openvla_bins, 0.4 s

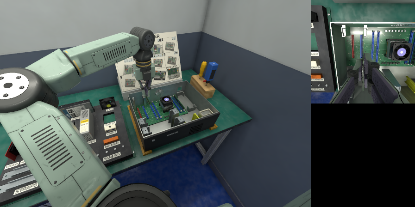R -50 -53 607, 0 72 69, 93 -25 27, 2. Base. Camera 513, 0 -72 -69

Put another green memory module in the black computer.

196 117 155 128 128 128 0 128 128 128
